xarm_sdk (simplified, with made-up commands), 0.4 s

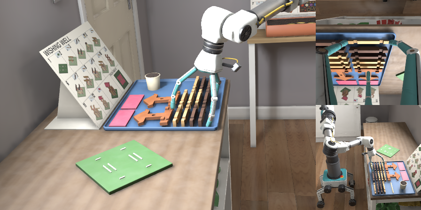R 467 -394 830, 26 -1 -97, 50 86 13, 146, tips 0 -79 199, 69 40 200, -69 40 200. Base. Camera 310 850 1383, 21 -90 -38, -98 -18 -10
arm.set_servo_cartesian([467.1, -394.1, 829.7, 172.6, 13.1, 148.1])
arm.set_gripper_position(709)
arm.move_thumb(0.0, -78.8, 199.4)
arm.move_index(68.7, 39.7, 199.6)
arm.move_middle(-69.0, 40.0, 199.6)
base.move(0.0, 0.0, 0.0)

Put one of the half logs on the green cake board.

arm.set_servo_cartesian([467.2, -394.2, 829.7, 172.6, 13.2, 148.1])
arm.set_gripper_position(626)
arm.move_thumb(0.0, -70.3, 200.0)
arm.move_index(59.2, 32.8, 200.9)
arm.move_middle(-59.6, 34.2, 200.5)
base.move(0.0, 0.1, 0.0)
